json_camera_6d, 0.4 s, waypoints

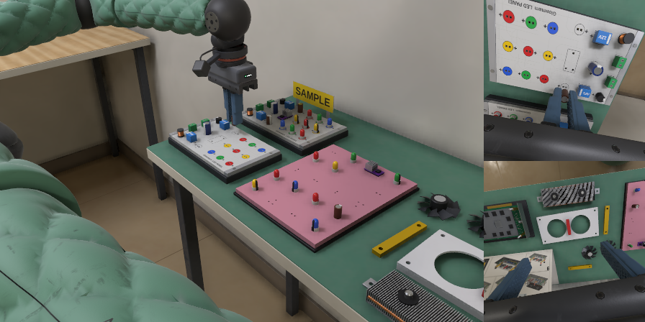R 320 -41 462, 5 86 50, -68 -34 65, 110. L -16 -94 988, 5 86 50, -60 -38 71, 11. Base. Camera 459, -5 -86 -50
{"right": {"position": [0.320, -0.041, 0.462], "rotation": [-0.735, 0.370, -0.569, -0.677, -0.341, 0.653], "gripper": 0.110}, "left": {"position": [-0.016, -0.094, 0.988], "rotation": [-0.799, 0.338, -0.497, -0.599, -0.375, 0.707], "gripper": 0.011}, "base": [0.000, 0.000, 0.000]}

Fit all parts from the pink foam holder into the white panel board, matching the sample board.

{"right": {"position": [0.320, -0.041, 0.462], "rotation": [-0.735, 0.370, -0.569, -0.677, -0.342, 0.652], "gripper": 0.110}, "left": {"position": [-0.015, -0.078, 0.998], "rotation": [-0.799, 0.338, -0.496, -0.598, -0.376, 0.708], "gripper": 0.000}, "base": [0.000, 0.000, -0.001]}
